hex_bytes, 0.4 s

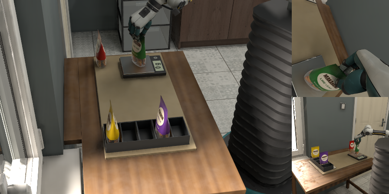R -12 823 1518, -16 97 19, -76 0 -65, 0, tips 15 39 124, 22 54 125, 4 52 125, -12 50 121, -28 51 109. Base. Camera 991, 1 60 80, 100 -2 0

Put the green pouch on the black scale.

8077F9815800800800FFF800800800800800800800800800800800800800800800800800800
